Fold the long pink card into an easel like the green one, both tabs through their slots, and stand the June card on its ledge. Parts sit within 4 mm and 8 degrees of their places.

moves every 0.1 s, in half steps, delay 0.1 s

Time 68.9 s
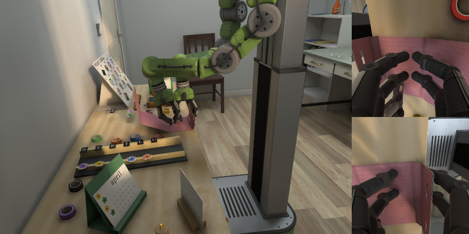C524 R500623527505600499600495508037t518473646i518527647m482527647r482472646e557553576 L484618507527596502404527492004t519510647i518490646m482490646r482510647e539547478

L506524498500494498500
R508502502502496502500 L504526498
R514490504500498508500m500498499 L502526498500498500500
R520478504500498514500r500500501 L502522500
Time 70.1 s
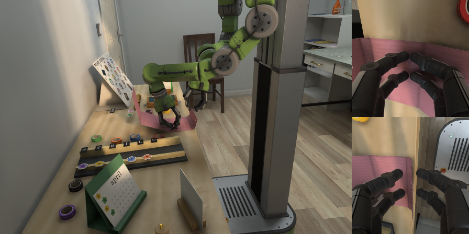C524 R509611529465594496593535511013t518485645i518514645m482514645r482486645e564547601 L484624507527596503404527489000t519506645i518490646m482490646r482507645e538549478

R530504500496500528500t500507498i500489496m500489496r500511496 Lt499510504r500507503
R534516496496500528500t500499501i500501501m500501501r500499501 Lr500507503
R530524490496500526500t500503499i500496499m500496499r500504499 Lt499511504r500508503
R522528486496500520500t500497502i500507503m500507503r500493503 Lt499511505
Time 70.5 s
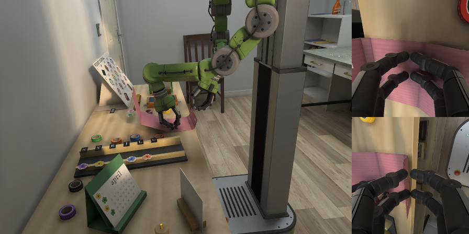C524 R515613529449586494585551510005t518488645i518509644m482509644r482491644e555546608 L484624507527596503404527489001t518507645i518490646m482490646r482508646e538549478

R510534482498500512500 Lt499512505
R498536480498500508500m500505502 Lr500509503
R484526482 Lt500513505r500509503
R472512488 Lr500509503
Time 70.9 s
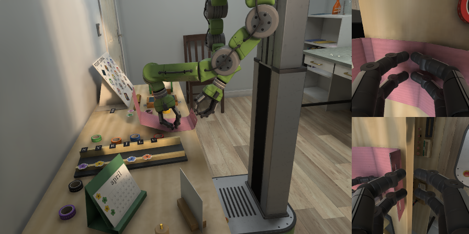C524 R516619525441580493580560509012t518486646i518514646m482514646r482486646e547549604 L484624507527596503404527489001t518507645i518490646m482490646r482509646e538549478

R462498492500500496500 Lt500514505r500509504
R456492494502500494500 Lr500509504
R458494494502500490500 Lt499514505
R462500494502500486500 L504512498t499515506r500509504
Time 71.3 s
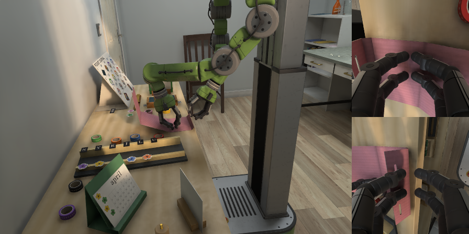C524 R507619524445583494582556509011t518487646i518514646m482514647r482486646e555550601 L484623507527596503404527489002t519508646i518490646m482490646r482509646e538549478

R466508496502500478500t500498501
R472514496504500470500
R480516498506500466500t500497501r500499501 Lr500509503
R486514498506500462500t500499500 Lt499515504
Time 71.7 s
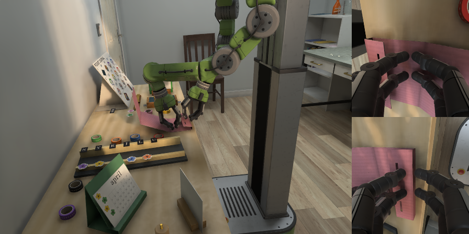C524 R502622523461592496592539510013t518485647i518514646m482514647r482485646e562552593 L485623507527596503404527489003t518509647i518490646m482490646r482510647e538549478

R494512498506500460500
R498508500506500460500t500501500
R504510502506500464500t500501500
R506514502506500470500r500503500
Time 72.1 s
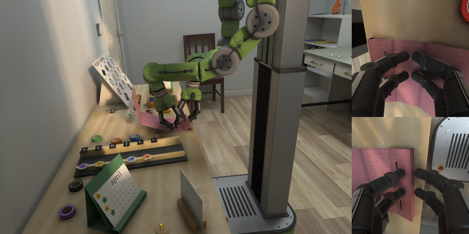C524 R501622523486599498598514511014t518485647i518514646m482514647r482483647e560553582 L485623507527596503404527489003t518509646i518490646m482490646r482510647e538549478

R508516504504498482500
R510518504502498496500r500505500 Lt500514504
R512516504500500510500t500502499
R512514504500500522500r500506500 Lr500510503
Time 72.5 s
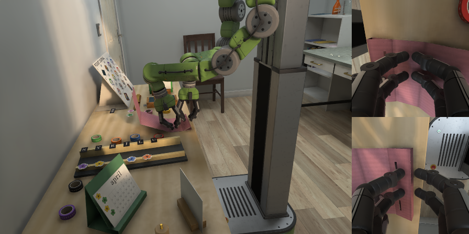C524 R502622523488599497599512511014t519484647i518514646m482514647r482482647e560553582 L484623507527596503404527489003t518509646i518490646m482490646r482509646e538549478

R508512504498500532500
R506508504498500536500r500506500
R504504504496500538500r500506500
R502502502496500538500r500506499 Lt500513505
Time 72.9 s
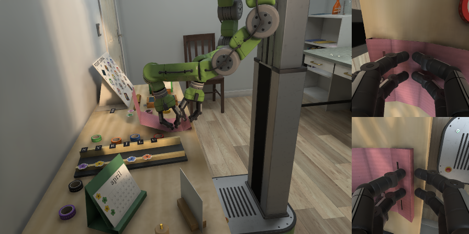C524 R502622523464593496593536510012t519486646i518514646m482514647r482486647e562552592 L485623507527596503404527489004t518510646i518490646m482490646r482510646e538549478

R502500500496498534500
R500500498496498526500t500499501
R500498498496498516500r500502499
R500500500498500506500
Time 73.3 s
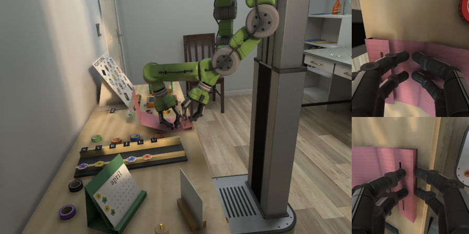C524 R502622523448585493584553510013t519485647i518515646m482515647r482488647e559551598 L485623507527596503404527489003t518509646i518490646m482490646r482510646e538549478

Rr500501499
Rr500500499
L502512498t500512504
L502502498
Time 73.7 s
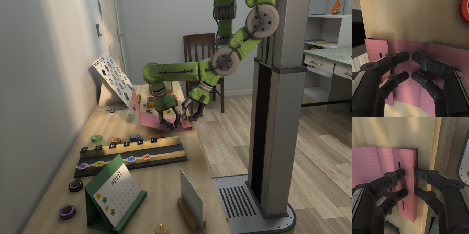C524 R502622523447585493584553510014t519485647i518515646m482515647r482487646e559551598 L485623507527596503404527489003t518509646i518490646m482490646r482510646e538549478

Rr500499500 L500486496500500500500t500515504i500497500m500497500r500513503
L490462496500500502500t500521503i500491500m500491500r500519502
L484438496500500504500t500522500i500486500m500486500r500517499
L476416494498500508500t500510497i500482500m500482500r500511497
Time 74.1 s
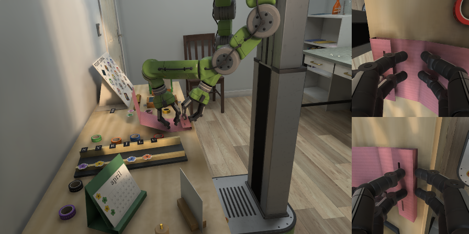C524 R502622523447585493584553510014t519485647i518515646m482515647r482487646e559551598 L483618506526596503404527489025t518527650i518486646m482486646r482524649e539548478

Rr500499501 L470400494498500512500t500502497i500485500m500485500
L462394494498500514500t500496498i500491500r500501499
Rr500499501 L456396492498500514500m500496500
L450402491498500512500
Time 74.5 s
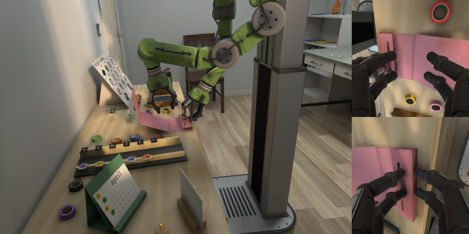C524 R502622523447585493584553510014t519485647i518515646m482515647r482486647e559551598 L475595505516599502402516488046t518531647i518470646m482469646r482532647e537541478

Rr500499500 L444408491498500510500
L434422491498500508500
L424434491498500506500
L412452489
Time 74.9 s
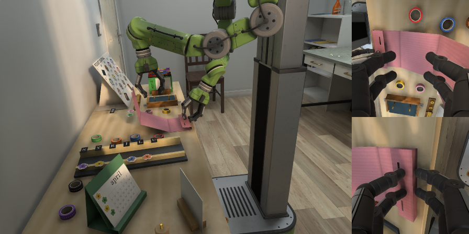C524 R502622523447585493584553510014t519485647i518515646m482515647r482486646e559551598 L461579503510599501401510488046t518531647i518470646m482469646r482531647e527532480

L402468487500500504500
L396488487
L396504487500500502500
Rr500499501 L414528489500500498500
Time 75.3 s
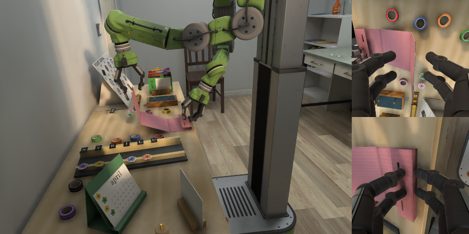C524 R502622523447585493584553510014t519485647i518515646m482515647r482486646e559551598 L443575501510600501401510488046t518531647i518470646m482469646r482531647e513527482

L436550491500500496500
L464574494502500496500
L484586498502500494500
L500590498502500496500
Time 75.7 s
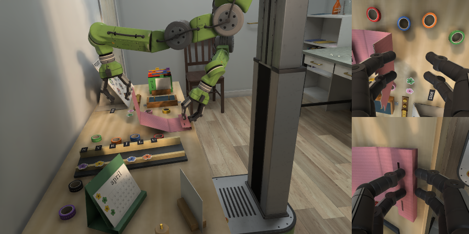C524 R501622523447585493584553510014t519485647i518515646m482515647r482485647e559551598 L430588499515599501402515489046t518531647i518469646m482469646r482531647e497525483

Rr500501500 L506582500502500496500
L516562502502500494500
L522536502502500492500
L536512504502500486500
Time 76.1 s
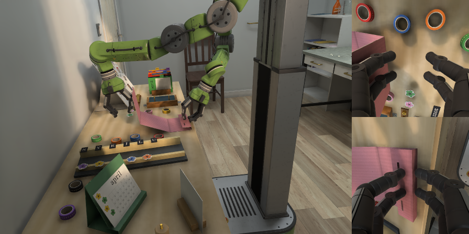C524 R501622523447585493584553510014t519485647i518515646m482515647r482485647e559551598 L433601500521598502403521489046t518531647i518469646m482469646r482531647e495527484

Rr500501499 L546494505502500478500
L554486505504500474500
Rr500502499 L558486505504500470500
L562490505504500470500
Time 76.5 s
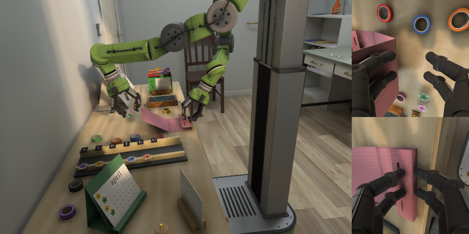C524 R501622523447585493584553510014t519485647i518515646m482515647r482484647e559551598 L443599501537593504408537489046t518531647i518469646m482469646r482531647e494525484

L560492507504500472500
L560500505504500474500
L556502505502500478500
Rr500503500 L550506505502500484500
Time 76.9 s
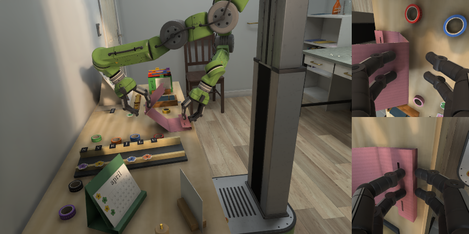C524 R501622523447585493584553510014t519485647i518515646m482515647r482485647e559551598 L455599502553585506416553490046t518531647i518470646m482470646r482531647e495524484

L544508506502500490500m500499501
L536508504
L530506502500500498500
Rr500502499 L526508502
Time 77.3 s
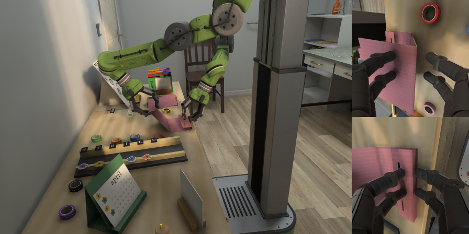C524 R501622523447585493584553510014t519485647i518515646m482515647r482485647e559551598 L463600503557582506419557491046t518531647i518470646m482468647r482531647e499526484

L524510502i500499501m500501500
L524514502
L526516502
L528518502
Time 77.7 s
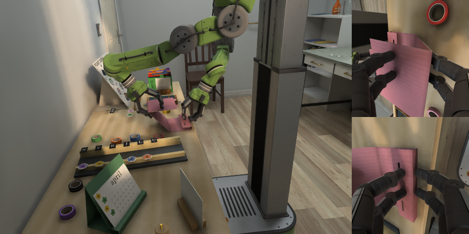C524 R501622523447585493584553510014t519485647i518515646m482515647r482485647e559551598 L468603504557582506419557491047t518531647i518469647m482469647r482531647e504529483

Re500502498 L532520504e524512498
L534520504i500501499m500500499
L534518504
Rr500502499 L534516504500500502500
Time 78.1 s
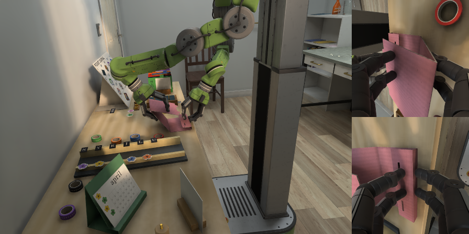C524 R501622523447585493584553510014t519485647i518515646m482515647r482485647e559551598 L473606504557582506419557491046t518531647i518469647m482469647r482531647e508531483

L534512504500500506500
L534508504498500514500
L532506502496500522500
L530504502496500528500i500500501m500500501
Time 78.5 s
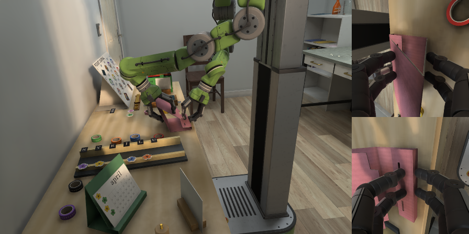C524 R501622523447585493584553510014t519485647i518515646m482515647r482486646e559551598 L479609505551586506415552490046t518531647i518469646m482469646r482531647e517535482

L528504502496500530500
L526504502496500532500
L524506502496500532500r500499499
L520504502498500526500
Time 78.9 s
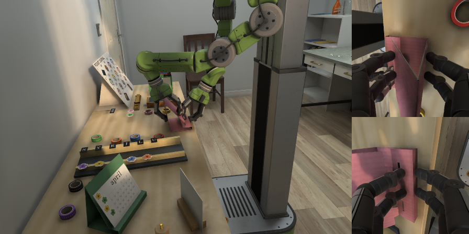C524 R502622523447585493584553510014t519485647i518515646m482515647r482486646e559551598 L484610506528596503405528489047t518531647i518469647m482469647r482532647e539542478

L514504502498500518500
Rm500499500r500502500 L508502500498500510500
Lr500498500
Li500500499
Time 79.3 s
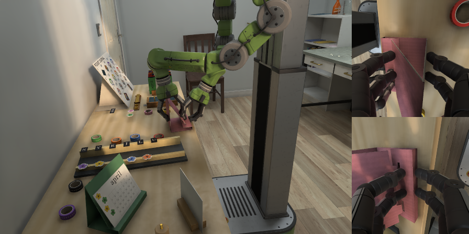C524 R502622523447585493584553510013t519486647i518515646m482515647r482486646e559551598 L486611506519598502403519489047t518531647i518469647m482469647r482532646e545544476

Rm500499499
Lr500498500
Rr500501500 L504500500500498502500
Rm500498500
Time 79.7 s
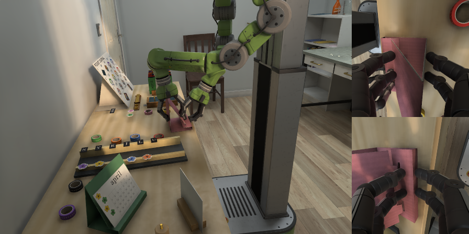C524 R502622523447585493584553510013t519486647i518515646m482515646r482486646e559551598 L486611506519598502403519488047t518531647i518469646m482469647r482531646e545544476

L508502502500496504500
L508502502500496506500
L508504500500498506500
L506504500500500506500
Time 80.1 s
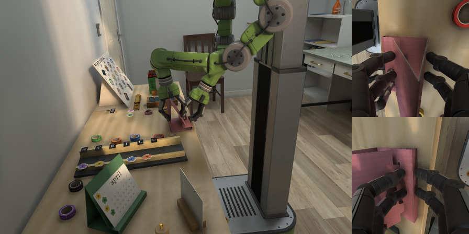C524 R502622523447585493584553510013t519486647i518515646m482515647r482486647e559551598 L487611506515599502402515486047t518531647i518469646m482469647r482531646e548545475

L504506500498500506500r500498501
Rm500498499r500501500 L504506500498500506500
L504506500
L506504500500500504500r500498500
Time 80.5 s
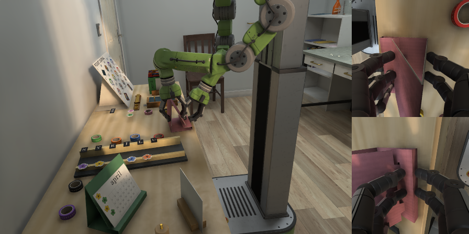C524 R502622523447585493584553510013t519485647i518515646m482514647r482486647e559551598 L487612506512599501402512486047t518531647i518469646m482469647r482531647e550546474

Rr500499500 L506502500500500506500m500500499
L506502500500500506500t500499500
L508502500498500506500r500498499
L508502500498500508500
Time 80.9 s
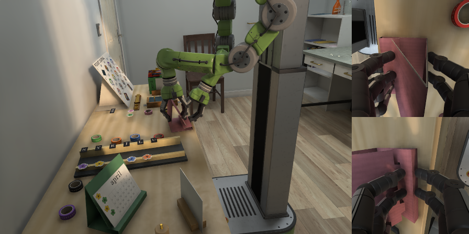C524 R502622523447585493584553510013t519485647i518515646m482514646r482486647e559551598 L488612506508600501401508486047t518531647i518469646m482469646r482531647e553546473

Rm500499500 L510504502498500510500
L510502502500502510500r500497499
L510502502500502508500
L508502500500500506500
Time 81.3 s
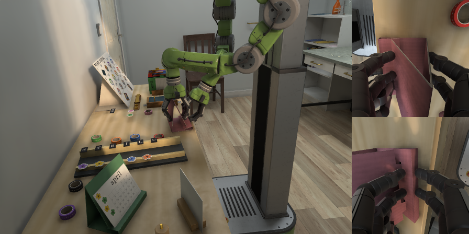C524 R502622523447585493584553510013t519485647i518515646m482515647r482485647e559551598 L489613506500600500401500486047t518532647i518469646m482469646r482532647e557547471

L504502500r500496499
hold
L502502500500500500500t500498499
Rm500498500 Lt500498500
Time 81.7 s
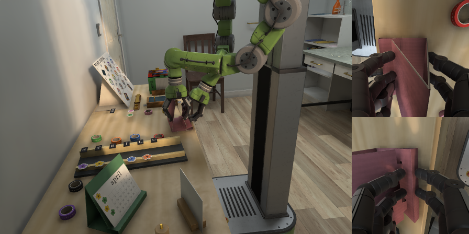C524 R502622523447585493584553510013t519485647i518515646m482515647r482485647e559551598 L490613506498600500401498486047t518531647i518469646m482469646r482531646e558547470

Rm500497499 Lr500496500
L502500500
hold
hold
L502502500500500498500
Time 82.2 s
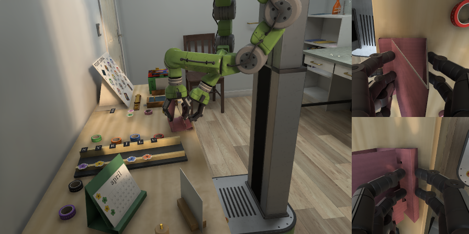C524 R502622523447585493584553510013t519485647i518515646m482515647r482485647e559551598 L490613506498600500401498486047t518531647i518469646m482469646r482531647e558547470

L500502500500500494500
L498502500500498490500t500498499
L498502500502498490500
L498502498502498492500r500496500
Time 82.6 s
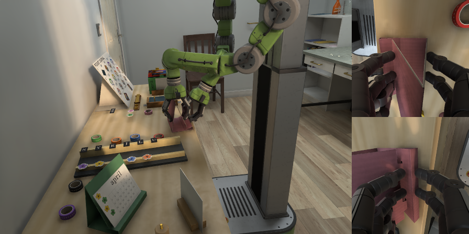C524 R502622523447585493584553510013t519485647i518515646m482515647r482485647e559551598 L489613506503600500401503485046t518530646i518469646m482469646r482531646e556547472

L498502498502498492500t500499500
Lr500497500
L502502500m500501501
Rm500496500 Lr500498500
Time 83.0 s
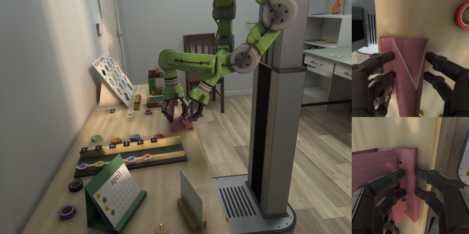C524 R502622523447585493584553510013t519485647i518515646m482515647r482485647e559551598 L489613506507600501402507484046t518530646i518468646m482468646r482530647e554547473

Li500501501
Rm500496499 Lt500500501
Lt500500501i500501500
Lr500498500
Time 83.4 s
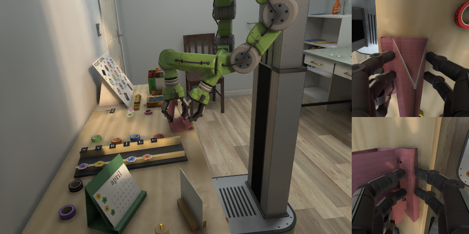C524 R502622523447585493584553510013t519485647i518515646m482514647r482485647e559551598 L489613506507600501402507484046t518531647i518469647m482469647r482530647e554547472

L500502498t500500499
L498500498500500496500m500501499r500499499
L498498498500500492500
L496494498502500490500t500499500
L494492500502500488500r500498500
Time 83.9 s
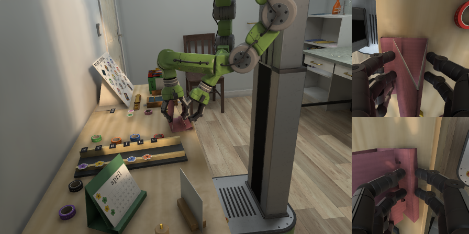C524 R502622523447585493584553510013t519485647i518515646m482514647r482485647e559551598 L489613506510599501402510484047t518532646i518469646m482469646r482531646e552546474

Rm500497499 L494492500502500488500
L494492500502500490500
L496494498502500492500m500500501
Lr500498500
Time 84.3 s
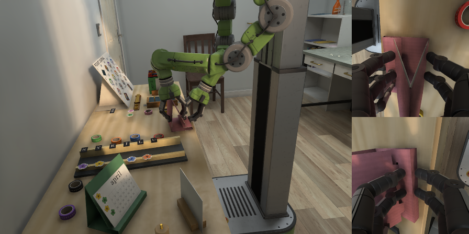C524 R502622523447585493584553510013t519485647i518515646m482514646r482485647e559551598 L487612506518598503403518484046t518531647i518469646m482469646r482531646e547545475

Rm500498499 L500498500500500498500
hold
hold
Rm500499500r500501500 Lm500500499
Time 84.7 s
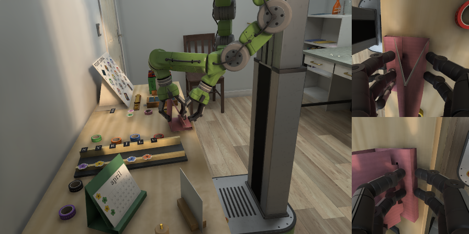C524 R502622523447585493584553510013t519485647i518515646m482513646r482485647e559551598 L487611506519598503403520484046t518531647i518469646m482469647r482530647e546545476

hold
Rm500499500 L502500500500500504500r500499500
Rm500500499r500502499 L504502500498500506500
Rm500501500 L506504500498500508500
L506502500498500508500
L506502500500500510500
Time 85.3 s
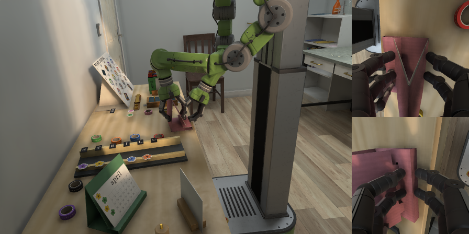C524 R502622523447585493584553510013t519485647i518515646m482514646r482485646e559551598 L487612506515599502403515484046t518531647i518469646m482469646r482531647e549546475

L506502500500500510500
L508504500498500508500t500500499
L508504502498500508500t500500499
L508504502498500510500t500499500
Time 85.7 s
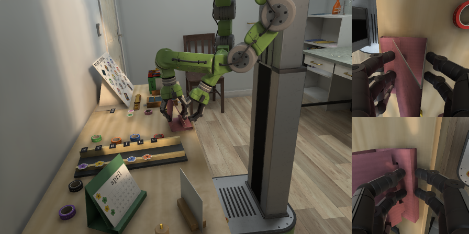C524 R502622523447585493584553510013t519485647i518515646m482514646r482486646e559551598 L488612506509600501402509484047t518531646i518469646m482469646r482531647e553546473

Rr500499500 L510502502498502510500t500499500
Rm500500501 L510502500498500510500t500497500i500505499m500504499r500494499
L510502502500500510500t500493499i500511498m500510498r500488498
L508504500500500508500t500490498i500515497m500514497r500484496
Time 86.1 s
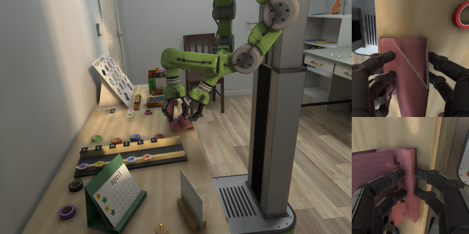C524 R502622523447585493584553510013t519485647i518515646m482515646r482486646e559551598 L489613506502600500401502484047t518532646i518469646m482469646r482532647e556547471

L504502500t500493498i500510498m500510498r500488497
Rm500499500 Lt500497499i500505499m500504499r500493498
Lt500501500i500501500m500499500r500497500
Li500499500m500498501r500499500
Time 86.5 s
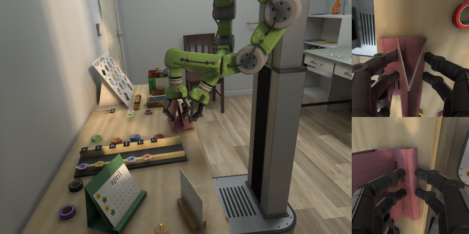C524 R502622523447585493584553510013t519485647i518515646m482515647r482485646e559551598 L490613506498600500401498484037t518527645i518475646m482475645r482527646e559547470

Lt500502501i500498500m500497501r500500501
L502500500i500498500
Rm500498499 Li500499500m500499500
L502500500t500499499i500501500m500501499r500499499
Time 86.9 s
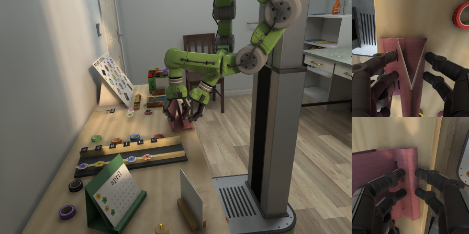C524 R502622523447585493584553510013t519485647i518515646m482515647r482485646e559551598 L490613506499600500401499484041t518530646i518473646m482473646r482530647e559547470

Lt500500499i500501500m500500499r500500499
Lt500501499i500499500r500501499
Lt500502500i500497500m500497500r500502500
Lt500502500
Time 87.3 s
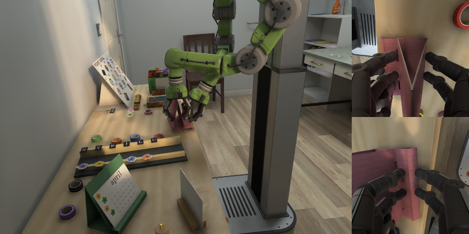C524 R502622523447585493584553510013t519485647i518515646m482515647r482485646e559551598 L490613506499600500401499484042t518530645i518473646m482473645r482531646e559547470

hold
hold
Lt500499500
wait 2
L498498500500500498500
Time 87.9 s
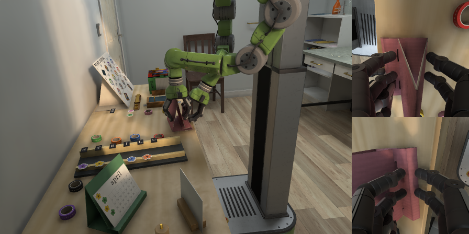C524 R502622523447585493584553510013t519485647i518515646m482514646r482485646e559551598 L490613506499600500401499484045t518531646i518470646m482471645r482532646e559547470

L498498500500500494500
Rm500500501 L494496498502498488500
Rm500501500 L492496498502498486500
L492494498502498488500i500498500m500498500
